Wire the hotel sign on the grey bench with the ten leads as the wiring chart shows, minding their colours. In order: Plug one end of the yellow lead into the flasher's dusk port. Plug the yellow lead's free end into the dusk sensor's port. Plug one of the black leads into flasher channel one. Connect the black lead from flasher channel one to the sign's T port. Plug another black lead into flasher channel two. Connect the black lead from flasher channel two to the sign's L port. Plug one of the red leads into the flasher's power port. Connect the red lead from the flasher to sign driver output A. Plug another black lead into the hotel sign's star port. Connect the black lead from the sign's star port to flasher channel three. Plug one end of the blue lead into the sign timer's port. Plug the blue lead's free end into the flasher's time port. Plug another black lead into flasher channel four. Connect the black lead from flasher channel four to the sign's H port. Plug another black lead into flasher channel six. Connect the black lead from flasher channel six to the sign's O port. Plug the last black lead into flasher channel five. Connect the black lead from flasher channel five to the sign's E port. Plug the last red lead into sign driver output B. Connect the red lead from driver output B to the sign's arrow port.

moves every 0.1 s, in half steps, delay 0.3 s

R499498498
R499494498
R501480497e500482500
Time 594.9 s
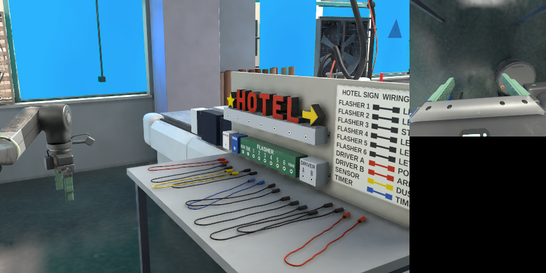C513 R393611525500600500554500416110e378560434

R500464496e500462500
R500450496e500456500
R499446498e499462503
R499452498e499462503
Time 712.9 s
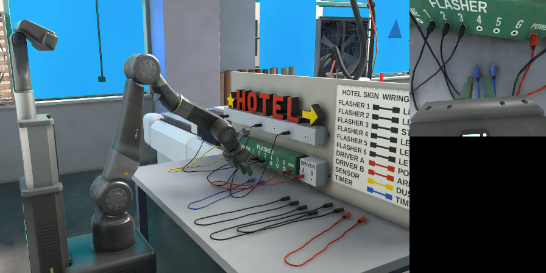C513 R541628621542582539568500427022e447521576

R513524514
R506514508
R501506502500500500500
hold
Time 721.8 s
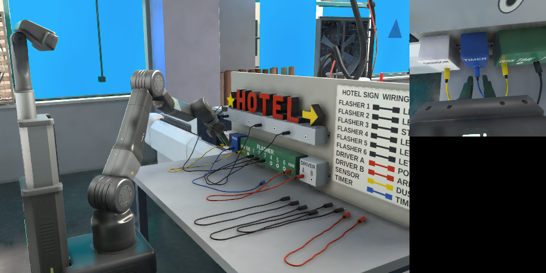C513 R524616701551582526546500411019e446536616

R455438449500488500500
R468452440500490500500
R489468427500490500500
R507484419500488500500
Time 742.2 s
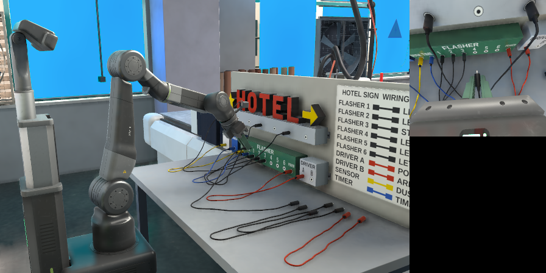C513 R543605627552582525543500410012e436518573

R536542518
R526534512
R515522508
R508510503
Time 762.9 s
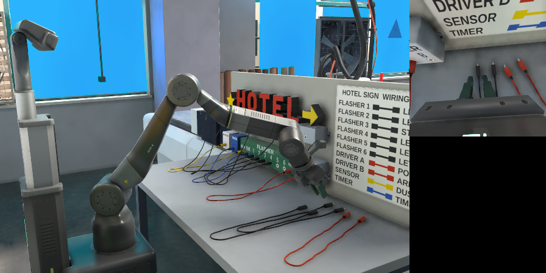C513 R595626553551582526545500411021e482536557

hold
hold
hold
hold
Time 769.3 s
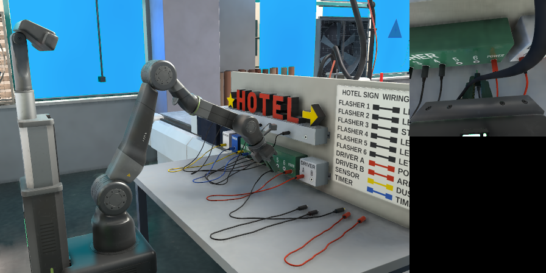C513 R567623615551582526545500410013e460526580

R515500508
R518500509
R521498510
R521498510
R521498510
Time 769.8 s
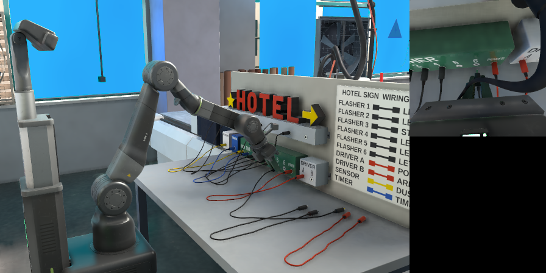C513 R569623616551582526545500410013e462527581

R523498511501500497500
R523498511502500495500
R525498510
R521498510
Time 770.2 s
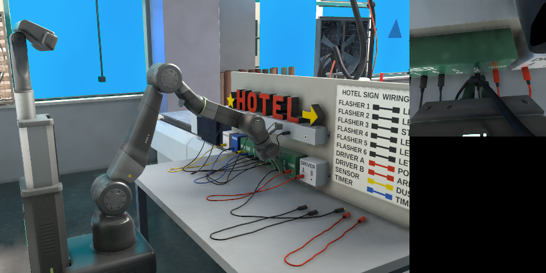C513 R573623618550583525545500411013e465529583

hold
hold
R509498505
R499498498501500497510
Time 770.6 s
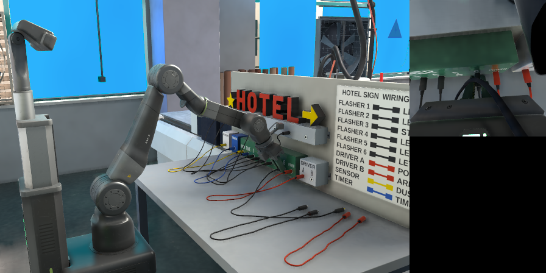C513 R574623618550583525545500411013e467530583

R497498499500500500509
hold
hold
hold
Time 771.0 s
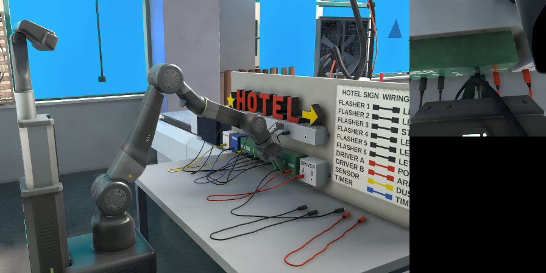C513 R574623618550583525545500411013e466529583

hold
hold
hold
hold
R491492495
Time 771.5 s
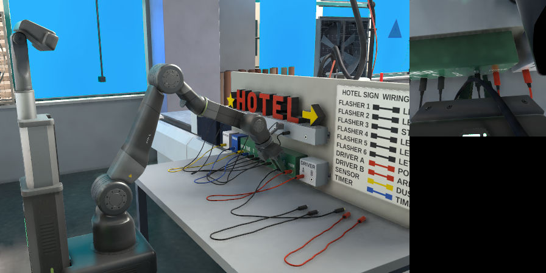C513 R574623618551582525545500411022e466529583

R484482490
R472468485
R460458477
R447444470
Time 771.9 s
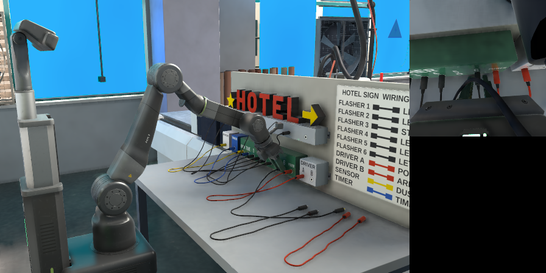C513 R572622618551582526545500411022e465529583

R442432464
R440428460
R443428457500500500500
R457438450
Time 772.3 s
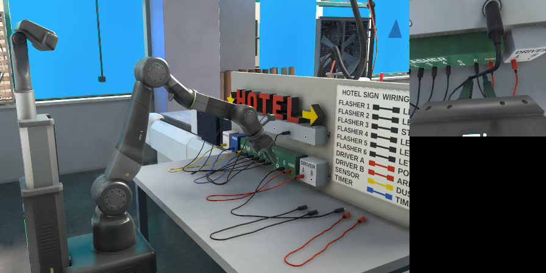C513 R563612612551582526545500411022e455523578

R473452440
R498470432
R521488425500502500500
R543508423
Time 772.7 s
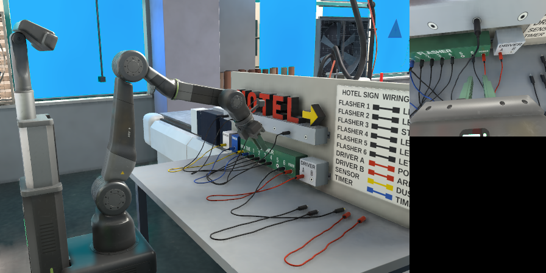C513 R553597602551582526545500411022e439518569

R556522423
R563532424
R565536428
R563538429
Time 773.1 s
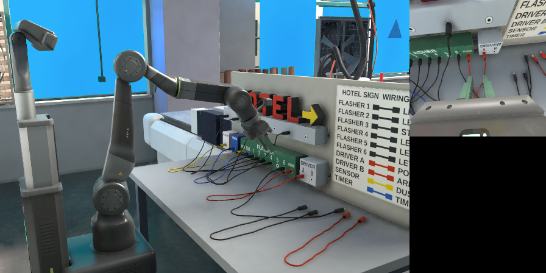C513 R559596585551582526544501410022e439518565

R563540429499502498500
R560542428
R559544429
R558544427
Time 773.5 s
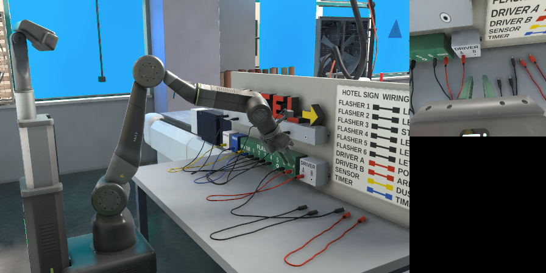C513 R573605569551582525544501410022e455522563

R559544429
R556546437
R554546447
R546540462
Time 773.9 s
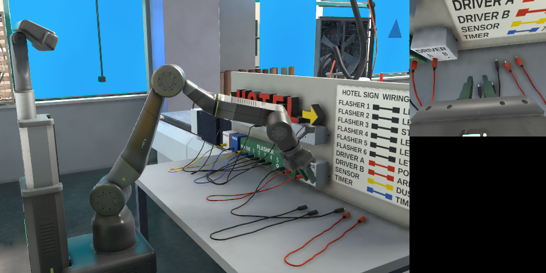C513 R587615553551582525543500410022e471529558

R536532478
R523522493
R512514501
R504504503
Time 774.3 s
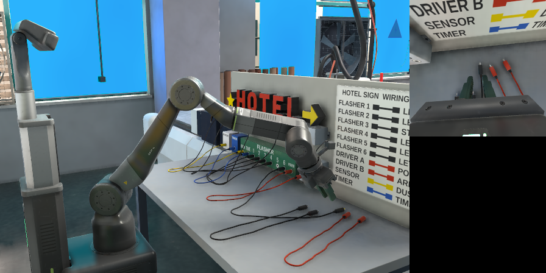C513 R599625542551582525543500410022e485539552

R501500502
R498500501
hold
hold
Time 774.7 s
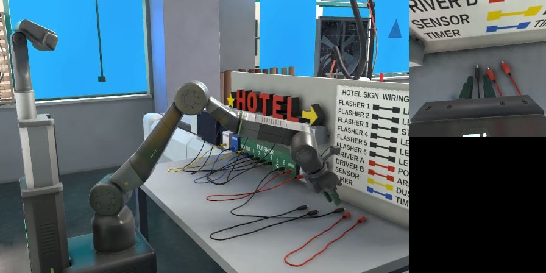C513 R602628542552582525543500410022e489542552

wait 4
R496496502
hold
hold
hold
R504510505
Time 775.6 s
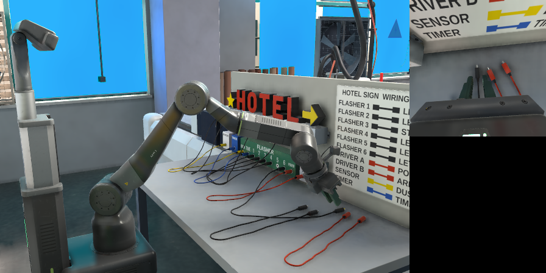C513 R602628542552582525543500410022e489542552

R511520508500502500500
R519528511
R520528513
R513526509
R507514505
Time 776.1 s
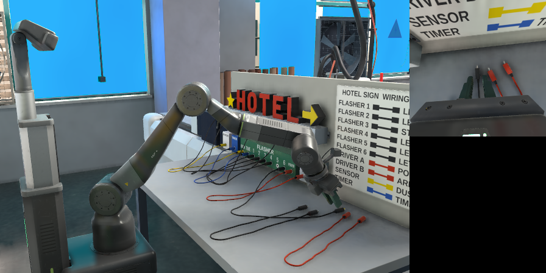C513 R603630543551582525543500410022e491544552

R504504503
hold
hold
R497498499499500498479
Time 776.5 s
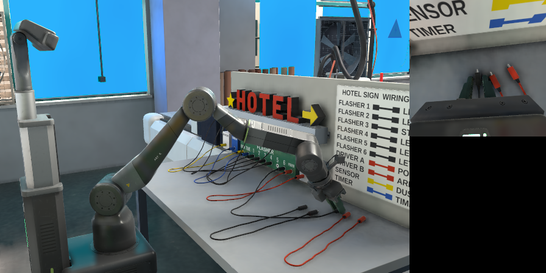C513 R607636545552582524543500410022e495548553

hold
hold
hold
hold
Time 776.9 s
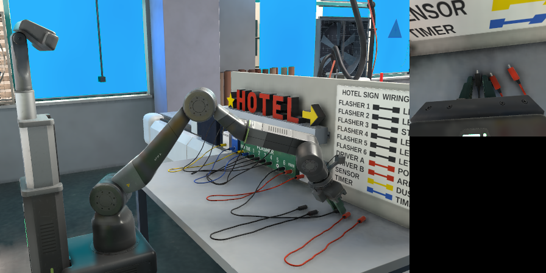C513 R607636545552582524543500410022e495548553

hold
R491490500
R485478496
R475464494
R465454497
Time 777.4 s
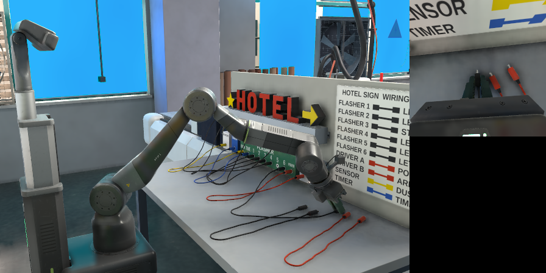C513 R607636545552582524543500410012e495548553

R455440509
R447434524
R445432543
R445434556501500502500
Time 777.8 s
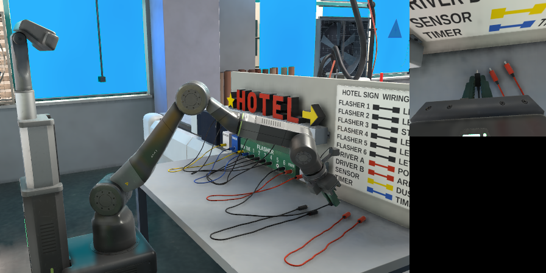C513 R601628544552582524542500409012e490542553

R443434566
R444434568
R445436569500498500500
R445438569
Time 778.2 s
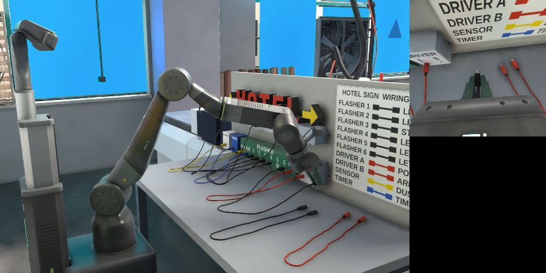C513 R589613554552582524542500409012e476532557

R443438570
R440438569
R438442568
R435446568
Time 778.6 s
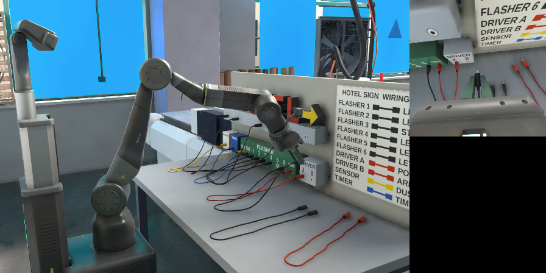C513 R577599569552582525543500410012e460524563

R436452569
R439460575
R445470583
R450478589500498500500
